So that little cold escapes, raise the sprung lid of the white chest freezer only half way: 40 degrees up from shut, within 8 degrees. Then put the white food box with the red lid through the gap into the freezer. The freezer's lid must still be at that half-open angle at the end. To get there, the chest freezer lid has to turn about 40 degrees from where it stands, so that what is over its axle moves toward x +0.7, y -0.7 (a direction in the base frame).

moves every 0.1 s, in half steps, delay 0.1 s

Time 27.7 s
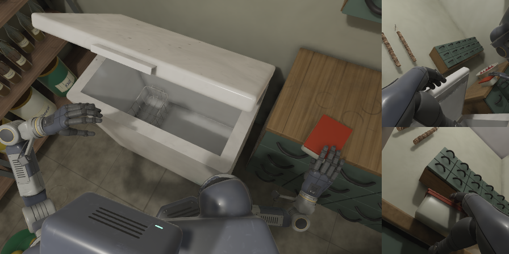C566 R598711307544516589507401514096t517503627i524625614m504630619r485626613l465618591e501731263 L410658321580559511443581487086t515504625i521403625m504402625r488402622l472402606e353700259

hold
hold
Rt500499500
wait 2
Rt500496499
Rt500497499
Rt501514502
Rt501518502
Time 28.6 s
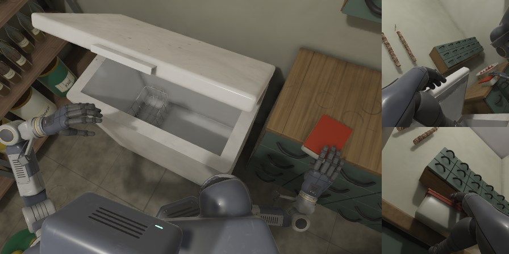C566 R598711307544516589507401514096t518504627i524625614m504630619r485626613l465618591e501731263 L410658321580559511443581487086t515504625i521403625m504402625r488402622l472402606e353700259

Rt501517502
Rt501510500
hold
Rt500504500
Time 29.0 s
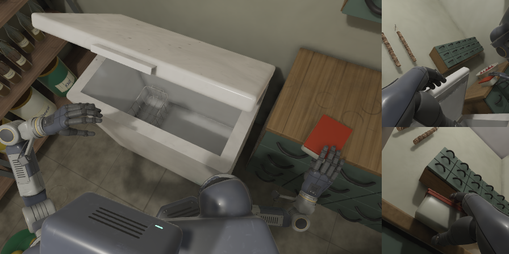C566 R598711307544516589507401514091t519521628i524625614m504630619r485626613l465618591e501731263 L410658321580559511443581487086t515504625i521403625m504402625r488402622l472402606e353700259

Rt500502500
Rt500499500
hold
Rt500497500
Rt501495499i499497502m500493503r501492504
Ri498494503m500491504r501491505
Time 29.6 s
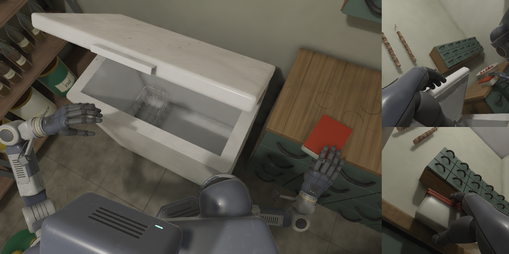C566 R598711307544516589507401514091t519521628i524625614m504630619r485626613l465618591e501731263 L410658321580559511443581487086t515504625i521403625m504402625r488402622l472402606e353700259

Rt499492500i499492505m500491504r500491504
Rt500509500i500491504m500490503r500491504
Ri500491504m500490503r500491504
Rt501511500i500491504m500490503r500491503
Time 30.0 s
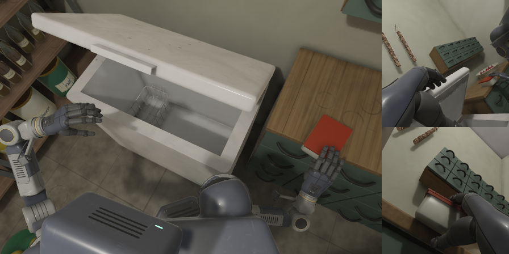C566 R598711307544516589507401514085t519517628i522617619m504618624r486614619l465618591e501731263 L410658321580559511443581487086t515504625i521403625m504402625r488402622l472402606e353700259

Rt501507499i500491503m500490502r500491503
Rt500504500i500491503m500490502r500491502
Rt500505499i500491503m500490502r501491502
Rt501508498i500491502m500490501r501491502
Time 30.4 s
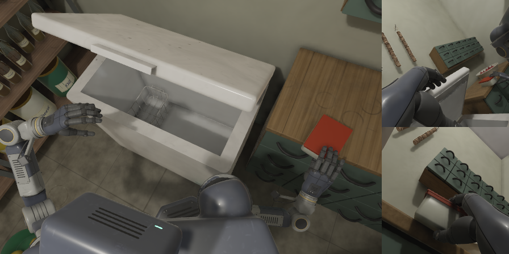C566 R598711307544515589507401514061t520530627i522606623m504606627r486605622l465618591e501731263 L410658321580559511443581487086t515504625i521403625m504402625r488402622l472402606e353700259

Rt501509498i500491502m499490501r501491502
Rt501512497r501490502
Rt500515496
Rt500517496m500491501
R503500501t499519495
R503490501t498519495
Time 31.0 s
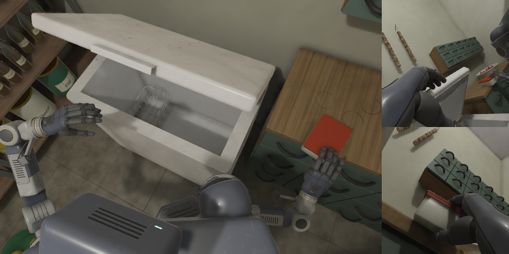C566 R598710307544515589506401513057t520531627i522603624m503603628r486602623l465618591e502731263 L410658321580559511443581487086t515504625i521403625m504402625r488402622l472402606e353700259

R503480501t497518496
R503474501t496518496i500493502r501492501
R503474501t496518496
R500478500t498519495i500495501m501495500r501494501
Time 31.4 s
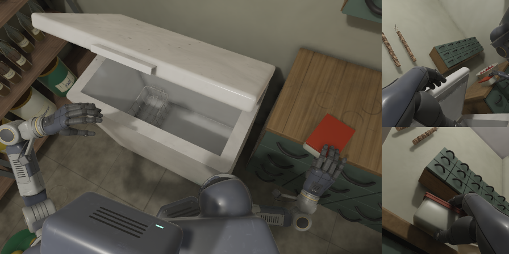C566 R598707308544516589508401514057t518528628i522600625m503600628r486599624l465618591e502731263 L410658321580559511442581487086t515504625i521403625m504402625r488402622l472402606e353700259

R499486498t499520495r501495501
Ri500496500
R501498497502502499500t500520496i499496501
Rm500495501
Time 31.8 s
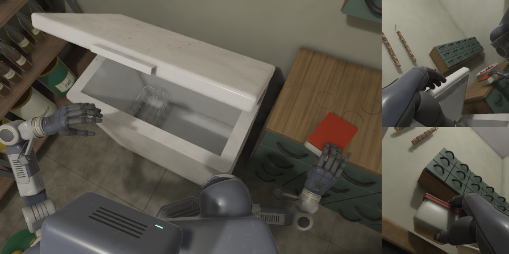C566 R598705308543516589508401514057t518529628i522600624m503600628r486600624l465618591e502731263 L410658321580559511442581487086t515504625i521403625m504402625r488402622l472402606e353700259

Rr500494501
Ri500495501
hold
R497492497502494499500
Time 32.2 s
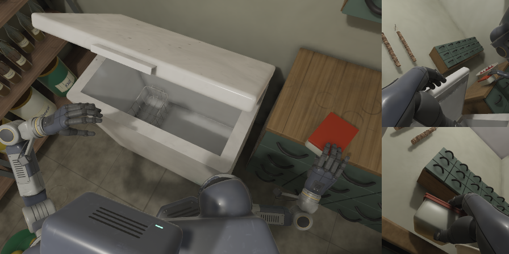C566 R598705308544516588508401514057t518529628i521601625m503601628r486599624l465618591e502731263 L410658321580559511442581487086t515504625i521403625m504402625r488402622l472402606e353700259

R494484496502488499500
R491474493504480499500m501494500
R488466491504474499500
R486460490504468501500
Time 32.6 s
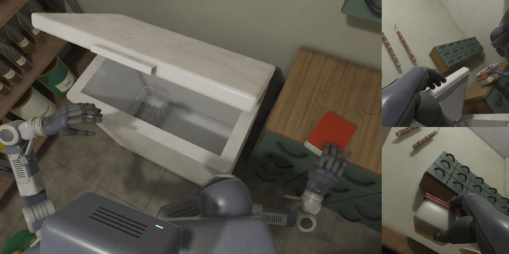C566 R597701308536515592506401514057t518529628i522600625m503600628r485599624l465618591e505731264 L410658321580559511443581487086t515504625i521403625m504402625r488402622l472402606e353700259

R484458491504464501500t500520495
R478456493504462499500
R473460497502464499500
R461470504499464498500
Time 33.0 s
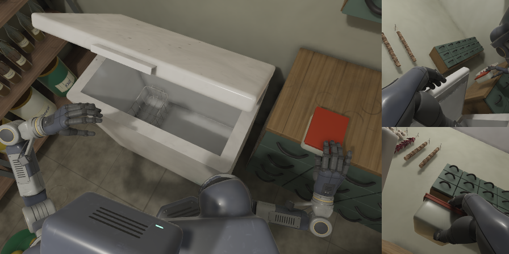C566 R592693307512513599502401513056t519529628i522600625m503600628r485599624l465618591e517730268 L410658321580559511442581487086t515504625i521403625m504402625r488402622l472402606e353700259

R447478511494464496500
R433490520488466491500
R421502529484470491500
R412514534479472490500
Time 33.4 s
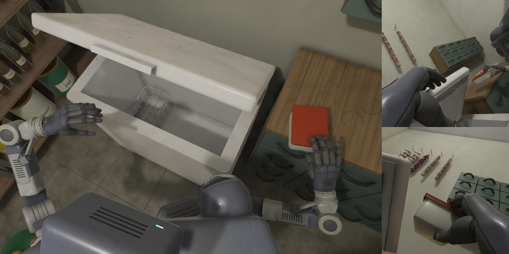C566 R580688310486518597494402518056t519529628i522601624m503600628r485599624l465618591e522729269 L410658321580559511442581487086t515504625i521403625m504402625r488402622l472402606e353700259

R409520536477474489500
R409522536476476487500
R407522538476476487500
R407522538478474487500
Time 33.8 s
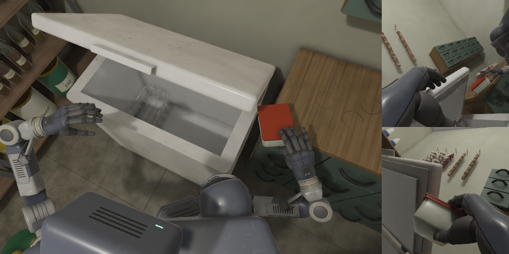C566 R557694319469539586480408534056t519529628i522601624m503600628r485599624l465618591e513731267 L410658321580559511442581487086t515504625i521403625m504402625r488402622l472402606e353700259

R407522538479474489500
R407522538477476489500
R407522538476476487500
R408524540476476487500
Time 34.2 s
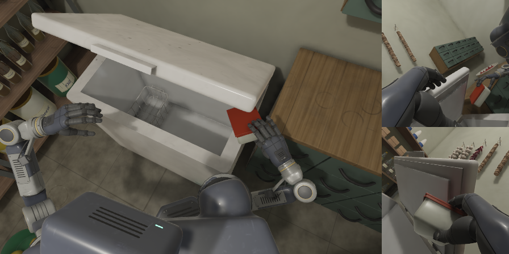C566 R539699326459555573466417544056t519529628i522601624m503600628r485599624l465618591e508731265 L410658321580559511442581487086t515504625i521403625m504402625r488402622l472402606e353700259

R409524542477476489500
R415530546477480489500m501494501
R421540550476484487500
R433552556476488486500t499519496
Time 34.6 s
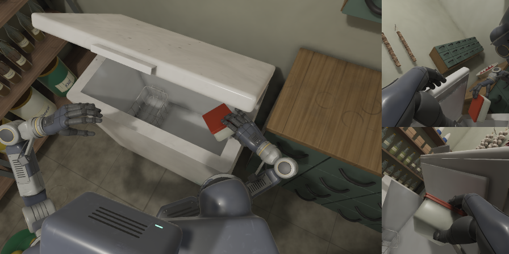C566 R518706335454571553450430551056t519529628i522601624m503600628r485599624l465618591e506731262 L410658321580559511442581487086t515504625i521403625m504402625r488402622l472402606e353700259

R446562562474494486500
R462570565476502486500
R475576567477506485500
R486580567477510483500t498519495
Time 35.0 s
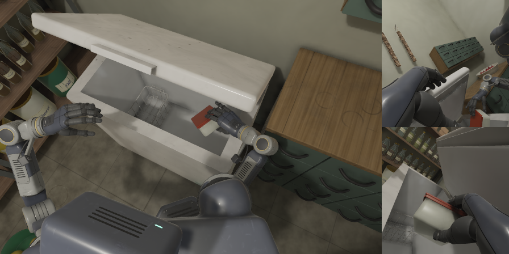C566 R505723349462587532440450562056t519529628i522601624m503600628r485599624l465618591e509731264 L410658321580559511442581487086t515504625i521403625m504402625r488402622l472402606e353700259

R491582567477512483500
R491582569477512485500
R491582569477512485500
R491582569477512483500
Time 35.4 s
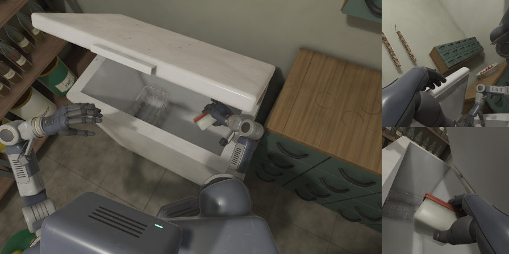C566 R503741364475595517440471574056t519529628i522601624m503600628r485599624l465618591e513731271 L410658321580559511442581487086t515504625i521403625m504402625r488402622l472402606e353700258

R491582569477510483500
R489582570477510483500
R489584570477512483500
R492584571479512482500
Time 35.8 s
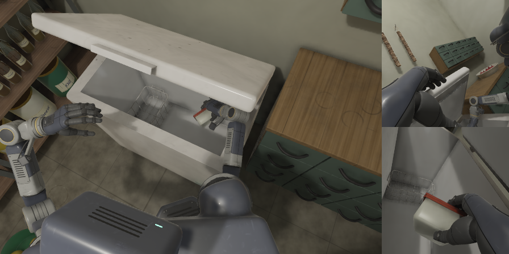C566 R501758376486599502442490581056t519529628i522601624m503600628r485599624l465618591e517728281 L410658321580559511442581487086t515504625i521403625m504402625r488402622l472402606e353700258

R491582569479512484500
R490576565480510486500
R491566557483508487500
R494548543488506490500
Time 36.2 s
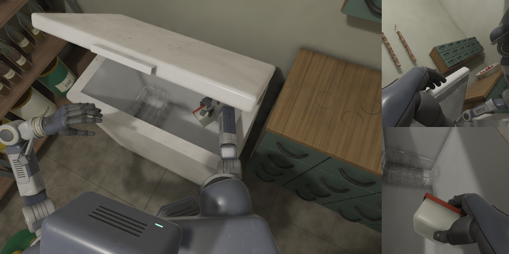C566 R499776390497599484449512585056t519529628i522601624m503600628r485599624l465618591e518721299 L410658322580559511442581487086t515504625i521403625m504402625r488402622l472402606e353700258

R498532529493506494500
R499514515497504497500
R501502504
hold
